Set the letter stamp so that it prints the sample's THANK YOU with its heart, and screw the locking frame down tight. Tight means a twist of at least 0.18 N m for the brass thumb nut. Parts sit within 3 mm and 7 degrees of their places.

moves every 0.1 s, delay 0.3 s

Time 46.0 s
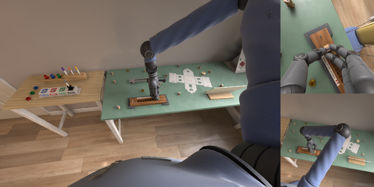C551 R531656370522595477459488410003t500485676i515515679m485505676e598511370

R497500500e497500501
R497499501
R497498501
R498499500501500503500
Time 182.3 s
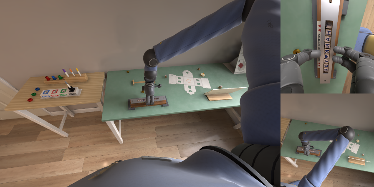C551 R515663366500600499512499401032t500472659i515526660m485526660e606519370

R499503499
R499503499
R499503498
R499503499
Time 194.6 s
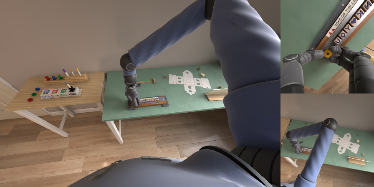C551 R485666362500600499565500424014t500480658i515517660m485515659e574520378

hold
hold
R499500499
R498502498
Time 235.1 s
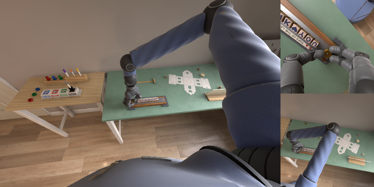C551 R486668362500600500425500433013t500481658i515515660m485518661e581535380

R499499499500505499500t500505498i500495498m500494498e498499500
R499499500501487500500t500499500i500501500m500501500
R499500500501465500500t500498500i500502500m500502500e498493500
R499500500500455500500t500497500i500503500m500504500
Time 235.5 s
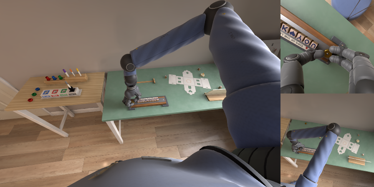C551 R486667362500600500420500440013t500481658i515515660m485518661e581535380

R498499499500452500500e494489499
R498499499500451500500
R498498499500452500500
R499499499500452500500e495489499
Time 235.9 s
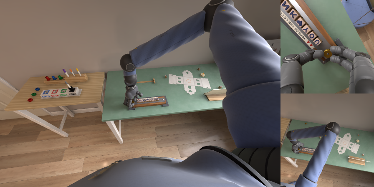C551 R485667363500600500451500413018t500478658i515517660m485520661e579532380

R499499499500451500500
R498499499500451500500t500501500e494488499
R499499498500467500500t500506500i500494499m500494499
R499498499500505500500
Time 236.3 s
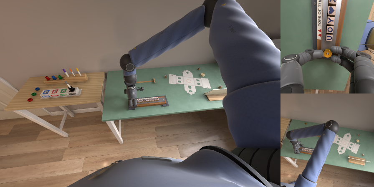C551 R485667363500600500523500403020t500477658i515519660m485521661e576526379

R500499499500536500500t500500501i500500499m500494499
R500499499500548500500t500501499i500497498m500499499e508512501
R501500499500549500500t500507495i500493496m500495497
R500499499501549500500t500514492i500489495m500491495
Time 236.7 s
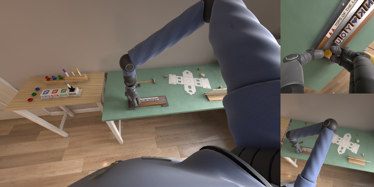C551 R485667363500600500558500418015t500480659i515517661m485518660e575523379

R500499499501549499500t500515491i500488494m500489494e506514501
R500499498500548499500t500514492i500487494
R500499498500548500500m500488494e507512500
R500499499500543500500
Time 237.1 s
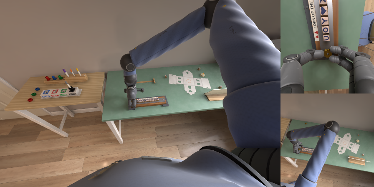C551 R485667363500600500488500401014t500480658i515517660m485517660e578529379

R500499499500525500500
hold
Rt500512493i500488494m500489494
Rt500513493i500487494
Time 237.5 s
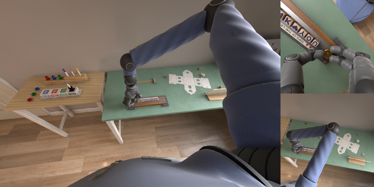C551 R486666362500600500426500432014t500481658i515517660m485517660e580533379

R500499499501501499500t500508496i500492496m500493496
R500499499501505499500t500502499i500497499m500498499
Rt500499500i500501500m500501500
R499500499500484500500t500498500i500502500m500502500
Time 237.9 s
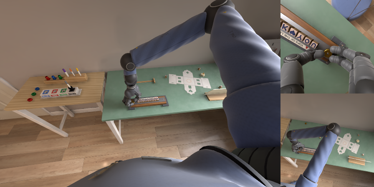C551 R486666362500600500422499437014t500481658i515517660m485517660e581534379

R499500499500463500500t500497500i500503500m500503500e497492500
R498499499500454500500
R498498500500453500500e494489499
R498499500500452500500t500501500i500501500
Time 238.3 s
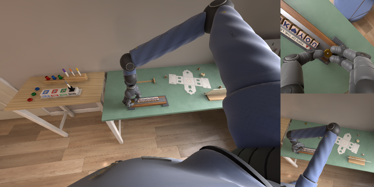C551 R486667362500600500432500427017t500479658i515518660m485519660e580534380

R498498499500452501500t500501500e496489499
R499499499500452501500
R499499499500451500500
R499499499500452500500e492489498
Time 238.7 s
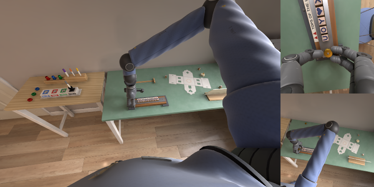C551 R485667363500600500498500400020t500478658i515520661m485520660e577528379

R499498499500471500500t500505501i500494500m500495500
R499498499500509500500t500505500
R500499499501538500500t500499500m500495500
R500500499501547500500t500502498i500498498m500498499e509514502
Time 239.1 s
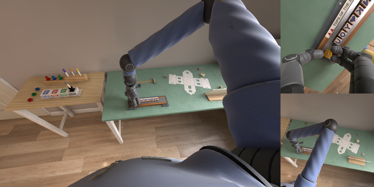C551 R485667363500600500563500422020t500478658i515520660m485520660e574523379

R500500499500549500500t500508495i500494496m500494496
R500499499500549500500t500514492i500490494m500490494e509513501
R500499499500549500500t500515492i500489494m500488494
R499499498500548500500i500488494m500487493
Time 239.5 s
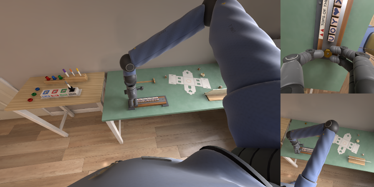C551 R485667363500600500515500401015t500479659i515516661m485517661e576526379

R499499498500547499500e505511500
R500499498500541499500
R499499499501523499500
R499499499501507500500
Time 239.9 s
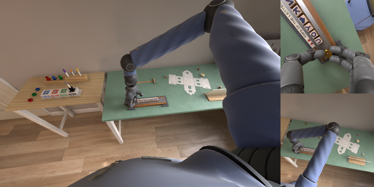C551 R485668362500600500444500417014t500481658i515516660m485518661e580533379

hold
hold
R500499499500504499500t500509496i500492496m500491496
R500499499500505499500t500502499i500498499m500498499
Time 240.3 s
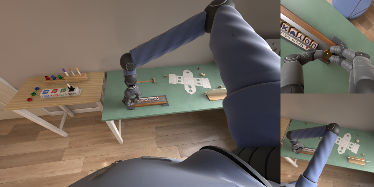C551 R486666362500600500422500438013t500481658i515516660m485518661e581533379

R499499499500487500500t500499500i500501500m500501500
R499499499500465500500t500497500i500503500m500502500e499493500
R499499499500455500500t500497500i500503500m500503500
R498499499500454500500e494490499
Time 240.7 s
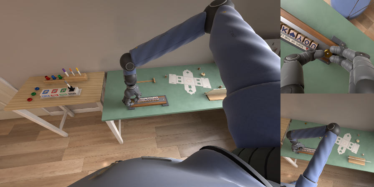C551 R486666362500600500421500439014t500481658i515516661m485518661e581533379

R498499499500454500500
R498498500500452500500
R499499499500452500500e494488499
R499499499500452500500t500501500i500501500
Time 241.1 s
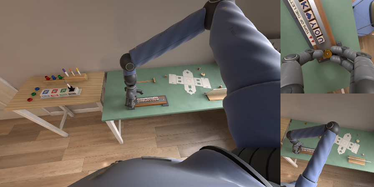C551 R485666362500600500476500403020t500477658i515519661m485520661e579529379

R498498499500452500500
R499499499500464500500t500506500i500494499m500494499e497493499
R500499499500501500500t500501500i500494499
R500499499500534500500e508510501
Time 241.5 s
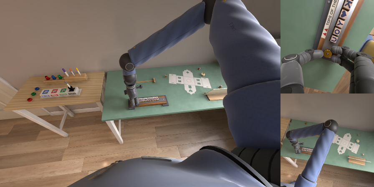C551 R485666363501600500548500412020t500478658i515520661m485521661e575524379

R500499499501547500500t500501499i500500499m500499500
R500499499501549500500t500508496i500496498m500495497e508512501
R500500499500549500500t500514493i500492496m500491495
R500499499500549500500t500515492i500490495m500488494
